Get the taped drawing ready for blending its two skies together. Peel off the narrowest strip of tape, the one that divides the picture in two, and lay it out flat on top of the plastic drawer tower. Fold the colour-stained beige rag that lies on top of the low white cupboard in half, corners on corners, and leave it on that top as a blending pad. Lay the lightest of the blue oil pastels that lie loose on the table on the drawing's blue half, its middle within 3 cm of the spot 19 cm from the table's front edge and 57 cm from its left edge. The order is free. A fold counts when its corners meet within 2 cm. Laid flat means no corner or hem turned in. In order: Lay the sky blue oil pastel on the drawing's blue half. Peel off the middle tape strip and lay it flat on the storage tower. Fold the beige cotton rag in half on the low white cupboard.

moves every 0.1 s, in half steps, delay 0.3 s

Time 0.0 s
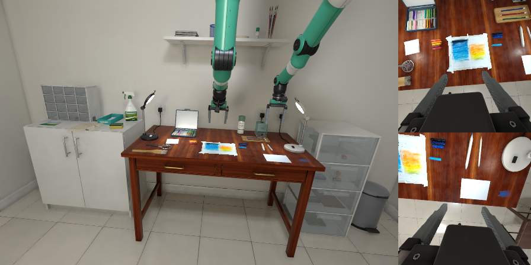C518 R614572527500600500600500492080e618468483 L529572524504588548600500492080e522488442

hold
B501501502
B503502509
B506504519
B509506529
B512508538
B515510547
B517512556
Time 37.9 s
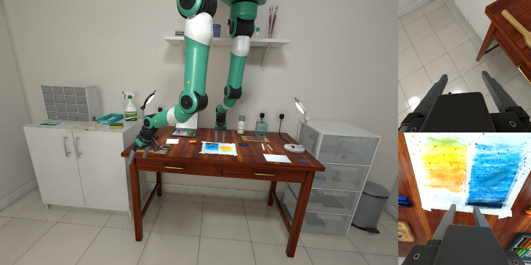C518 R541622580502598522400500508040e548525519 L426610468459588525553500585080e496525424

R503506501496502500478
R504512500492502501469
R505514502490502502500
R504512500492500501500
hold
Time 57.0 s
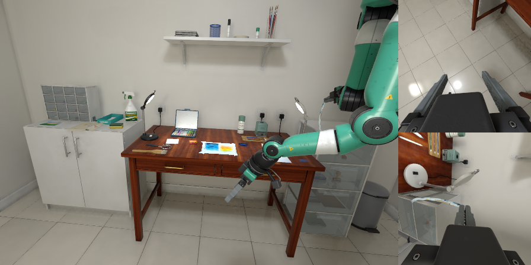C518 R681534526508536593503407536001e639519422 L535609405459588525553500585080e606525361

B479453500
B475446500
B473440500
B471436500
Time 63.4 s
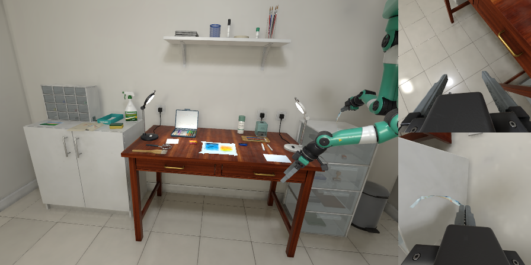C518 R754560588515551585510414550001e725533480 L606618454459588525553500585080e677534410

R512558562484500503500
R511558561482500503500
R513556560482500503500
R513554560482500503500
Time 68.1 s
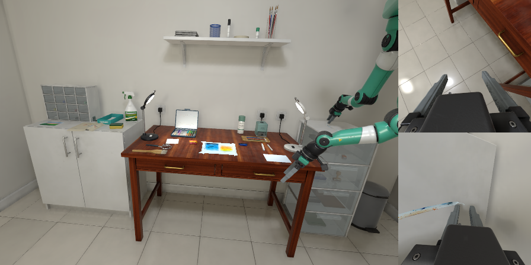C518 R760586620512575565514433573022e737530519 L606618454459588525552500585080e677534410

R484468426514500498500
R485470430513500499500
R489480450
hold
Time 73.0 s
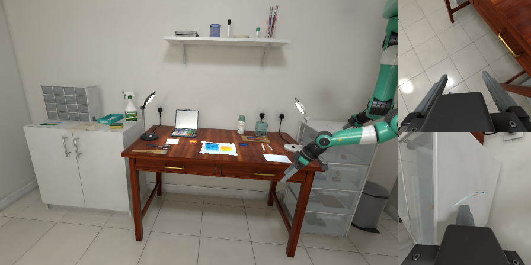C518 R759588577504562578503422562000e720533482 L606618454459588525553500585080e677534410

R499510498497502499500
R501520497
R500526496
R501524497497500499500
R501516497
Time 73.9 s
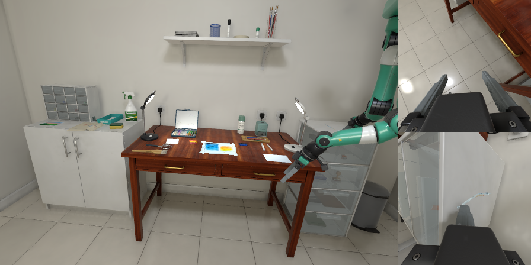C518 R759592576505563577503423563000e721533483 L606618454459588525553500585080e677534410

R489502496500518500500
R488502497500518500500
R488502497500520500500
R488502497498520501500
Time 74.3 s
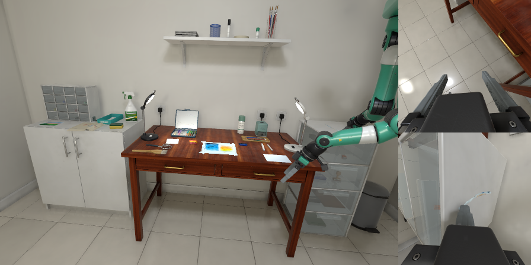C518 R758593576510564576508423564000e721532480 L607619454459588525553500585080e677534410

R486502497498520501500
R486502497498520501500
R487500499501520502500
R487502499501520502500
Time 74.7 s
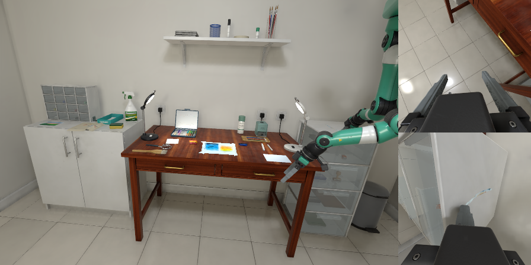C518 R757593575519564574515423563000e723532476 L607619454459588525553500585080e677534410

R489500500503518501500
R492500501
hold
R496500502500502500500
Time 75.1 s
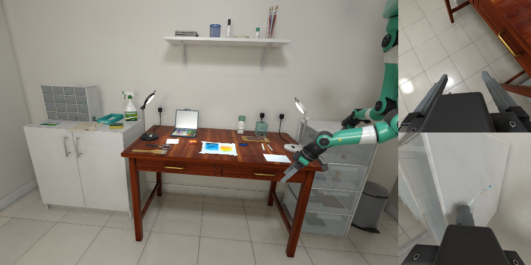C518 R755593575528564571523423560000e726532475 L607619454459588525553500585080e677534410

hold
hold
hold
hold
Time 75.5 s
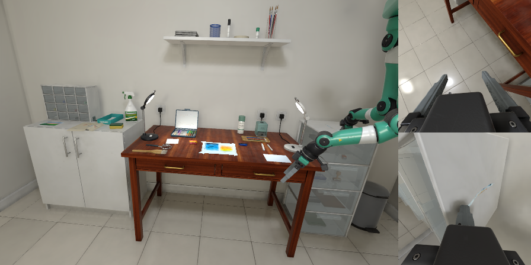C518 R754593575530564571524423559000e728532475 L606619454459588525553500585080e677534410

R507496501499488503500
R514492503499478503500
R521492504501466502500
R522492506502462499500
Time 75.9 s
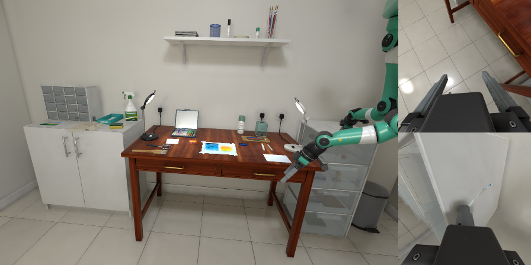C518 R754593575529564571524423560000e727532475 L606618454459588525553500585080e677534410

R520496507504460498500
R518496507504462498500
R514500507502470499500
R509502505
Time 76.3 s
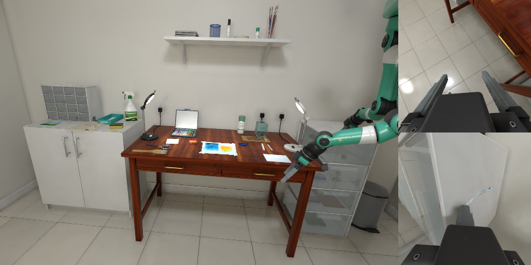C518 R757592576514565575513424563000e721532478 L606618454459588525553500585080e677534410

R501506502
R500508500
hold
hold
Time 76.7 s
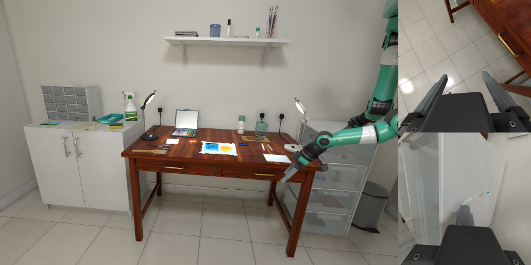C518 R759592576504564577504423564000e721533483 L606619454459588525553500585080e677534410

R500504500500500500500
hold
hold
hold
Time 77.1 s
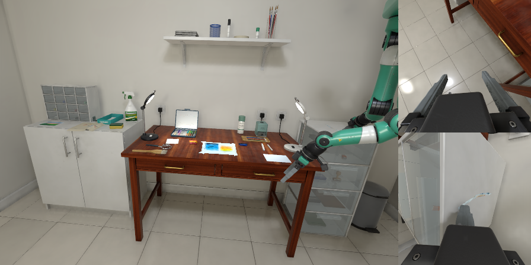C518 R759593576504564577504423564000e721533483 L606619454459588525553500585080e677534410

R497506499499506498500
R495506498499512498500
R490506498497516499500
R488508497498518501500
R485508496498518501500
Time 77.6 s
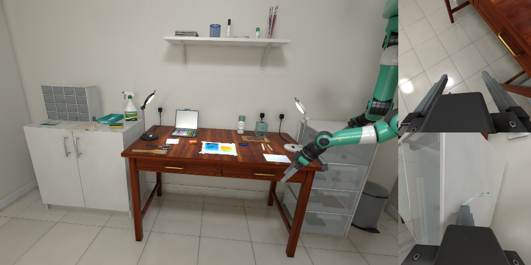C518 R759593576505564577505423563000e721533482 L606619454459588525553500585080e677534410

R482508495498518501500
R482510493498518501500
R480508493499520503500
R480510493499520503500
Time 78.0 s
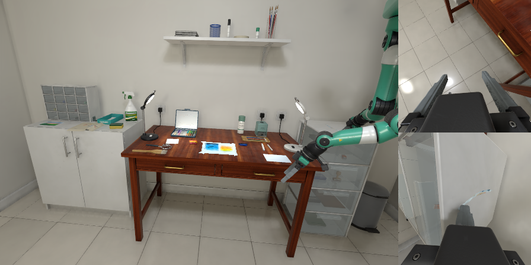C518 R759593576515564576511423563000e722532479 L607619454459588525553500585080e677534410

R480508493497520503500
R479510492497520503500
R482508495499520503500
R483506496
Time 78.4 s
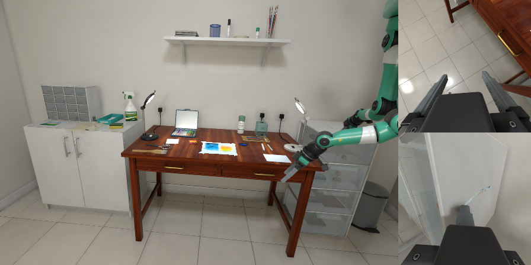C518 R757593576523563574517423561000e724532476 L607619454459588525553500585080e677534410

hold
hold
hold
hold
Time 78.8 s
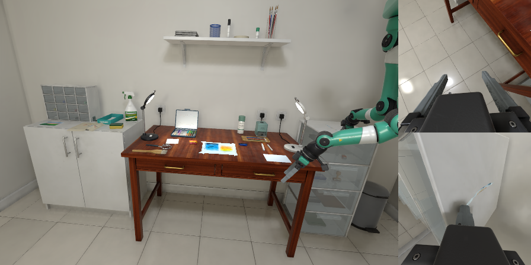C518 R756593575530563571523422559000e727532475 L607619454459588525553500585080e677534410

R493498503497502503500
R493490509495502504500
R496486530495502504500
R504484550497502503500
R510490568
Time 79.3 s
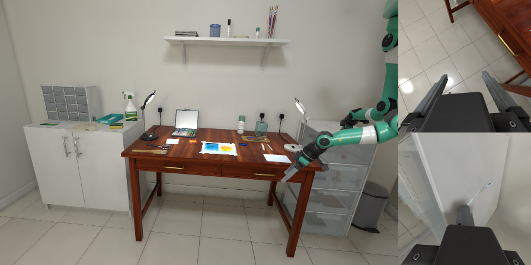C518 R755593576530564570525424559000e727532475 L606619454459588525553500585080e677534410

R510496574
R510500570
R509506557
R507510541
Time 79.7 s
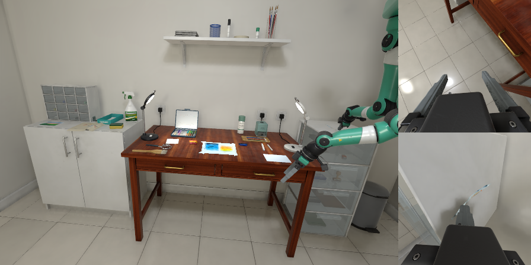C518 R756591585530566569527425560000e729534484 L606618454459588525553500585080e677534410

R503514527
R501514513
R499512503
R499508492
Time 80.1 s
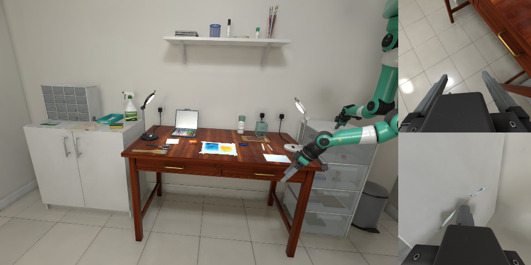C518 R757592593530566569527425560000e730534492 L606618454459588525553500585080e677534410

R498508486
R496508480
R495508474
R494508472
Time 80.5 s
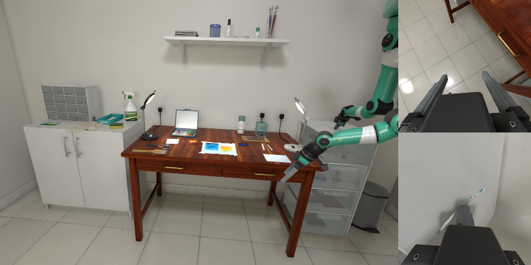C518 R757593594530565570526424559000e730534493 L607619454459588525553500585080e677534410

R494508472
R494508470
R495508469
R495508469496500502500
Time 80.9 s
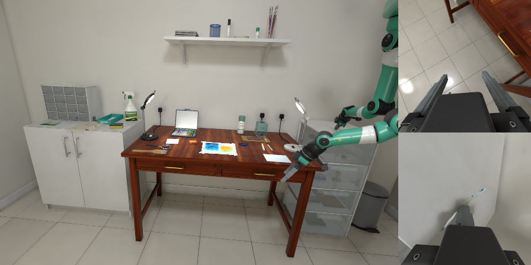C518 R756593591530565570526424559000e730534490 L606619454459588525553500585080e677534410

R495508469
R495508469
R496508471
R496508471
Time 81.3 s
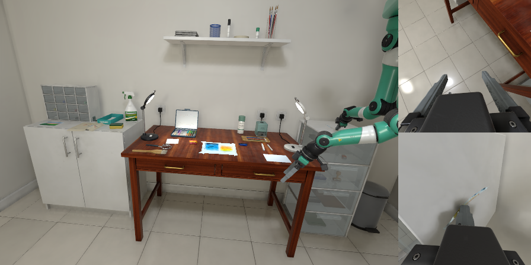C518 R756593588530565570526424559000e729534486 L606619454459588525553500585080e677534410

R498508470
R497508468
R499508468
R499508468
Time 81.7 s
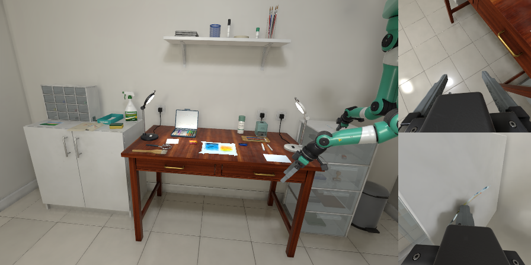C518 R755593585530565570526424559000e729534484 L606619454459588525553500585080e677534410

R502508469
R503508471
R503508471
R498502470
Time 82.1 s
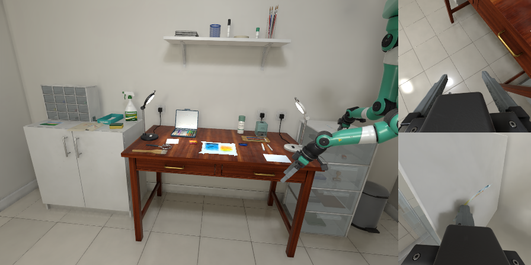C518 R755593581530565570526424559000e728533480 L606619454459588525553500585080e677534410

R494496470
R486482471497496499500
R477466482502492499500
R471452488502488499500
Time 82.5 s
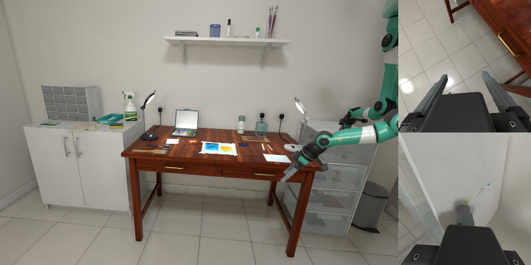C518 R755593576530566569527425560000e727532477 L606619454459588525553500585080e677534410

R468448492504486498500
R476458495
hold
hold
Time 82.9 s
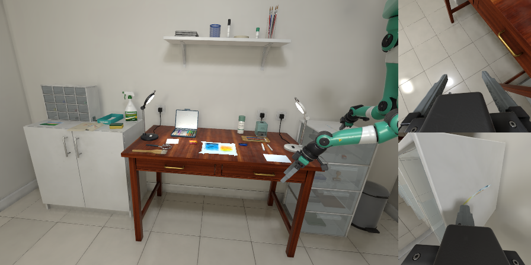C518 R751585574526565572522424561000e727531472 L606618454459588525553500585080e677534410

hold
hold
R507502536498496501500
R514502572498492501500
R520502607498490501500
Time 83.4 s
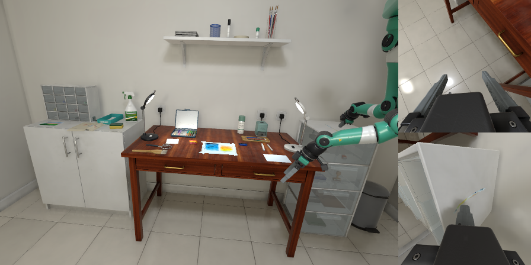C518 R750584574525564572521423561000e728530470 L606618454459588525553500585080e677534410

R520500618498490501500
R520502618498488501500
R519504616496488502500
R517508606492490501500
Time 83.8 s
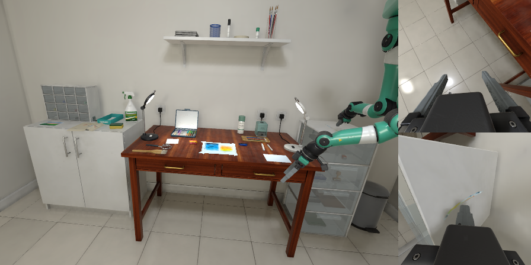C518 R752584590521565573518424563000e728533483 L606618454459588525553500585080e677534410

R515512596484492503500
R511516587480494504500
R509520581476494506500
R508522579475494507500
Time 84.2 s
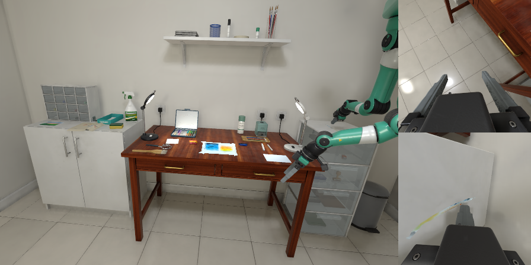C518 R755585605516568572516427566000e732534502 L606618454459588525553500585080e677534410

R507522573474494505500
R506514554
hold
hold
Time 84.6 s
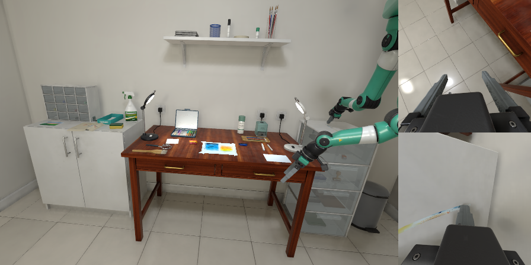C518 R756589620511579561515438577000e736529522 L606618454459588525553500585080e677534410

R499502498498500501500
hold
hold
hold
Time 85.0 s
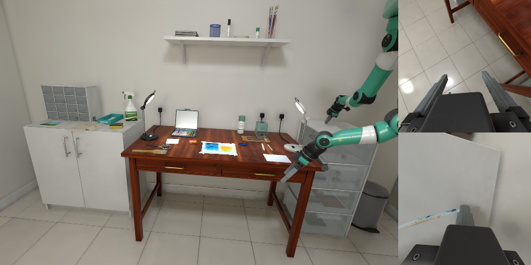C518 R756590622511580559515440579000e737526528 L606618454459588525553500585080e677534410

R508508499496510502500
R515516496494518501500
R518520497494518501500
R512518497496514500500
R507512501
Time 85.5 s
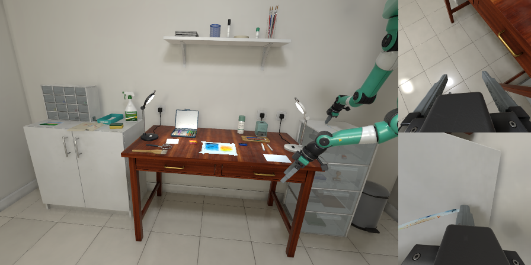C518 R757590622512581558517441579000e738526529 L606618454459588525553500585080e677534410

R507508506498502501500
R507504510
R507502512
R508502514
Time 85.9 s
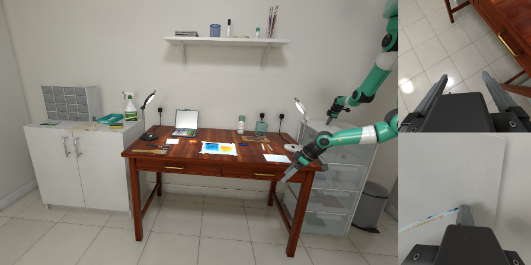C518 R759593622516582555523443579000e738524531 L606618454459588525553500585080e677534410

R511502519
R510502518
R507502517
R507500517
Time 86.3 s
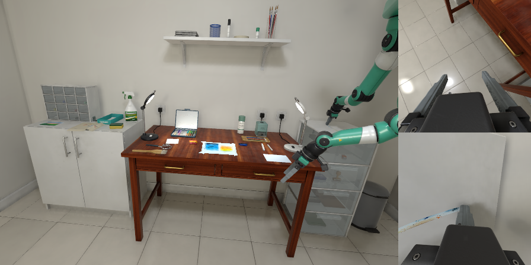C518 R760593624515583554523444579000e739522534 L606619454459588525553500585080e677534410

R509502520
R510502518
R509500516
R510502518
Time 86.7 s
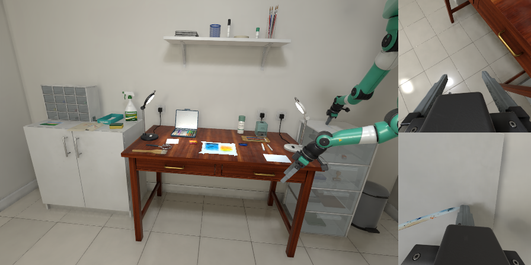C518 R761593626515583554523444579000e740520538 L606619454459588525553500585080e677534410

R510500518
R507494517506502498500
R504488509509500496500
R491478495514498496500
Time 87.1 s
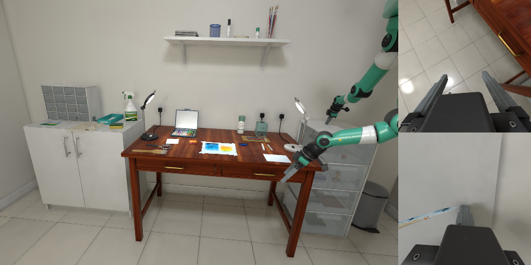C518 R762593629515583554523444580000e741517542 L606619453459588525553500585080e677534410

R478470479515494496500
R468464466517492495500
R464464461517492495500
R472472471
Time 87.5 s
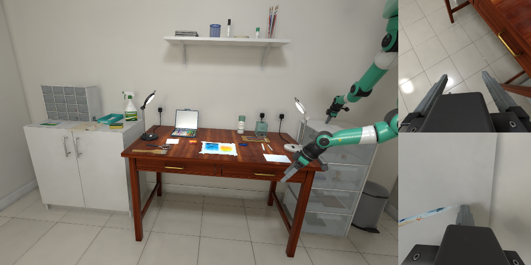C518 R763591630516580558522440577000e740521537 L606618454459588525553500585080e677534410

R484484483
hold
hold
hold
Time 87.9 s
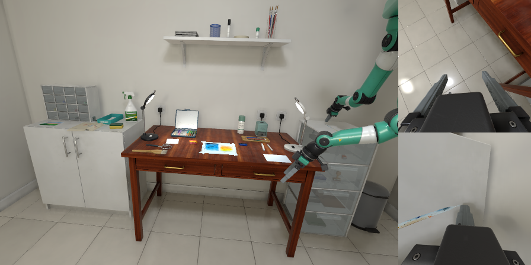C518 R758586624516574565517433572000e736527525 L606618453459588525552500585080e677534410

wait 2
R473500464508494499500 L488478518496518511460
R448498424516490497500 L477456538493536520460
R426490388523486497500 L466436554489550531460
R423478376525484498500 L466428558489556535460
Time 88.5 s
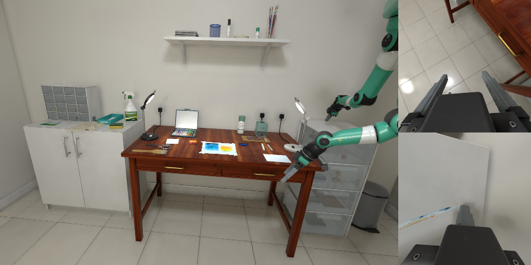C518 R757585624516574566517432572000e736528524 L606618454459588525554501584080e677534410

R430460378525484498500 L470426561488556538460
R436446377523486499500 L474424561488556538460
R442432379522486499500 L476422560486554539500
R446422384522488499500 L480420559486552539500
